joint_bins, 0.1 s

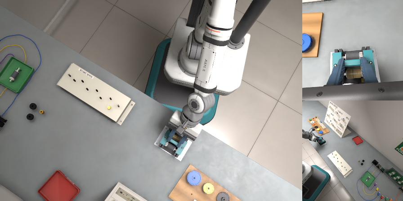R joints -6 -10 144 -53 18 71, 453 -15 63, 58 -18 -79, -30 -95 0, 31. Torso joints 318. Camera 553 -81 1169, -20 -5 -98, -25 97 0

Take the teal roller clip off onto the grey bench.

126 125 125 137 133 119 1 128
